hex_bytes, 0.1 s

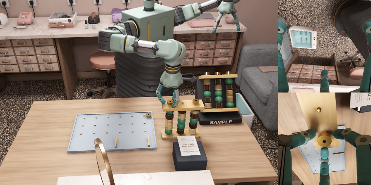R 123 657 940, 0 100 0, -61 -1 -79, 40, tips 0 -28 147, 24 14 146, -24 14 147. L 475 519 1477, 0 100 0, -78 0 -62, 142, tips 0 82 147, 71 -41 147, -71 -41 147. Base. Camera 859, -1 54 84, 100 2 0

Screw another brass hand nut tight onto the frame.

800800800800804551B71800800800800800800800800800800800800800800800000800800800800800800800800800800800800
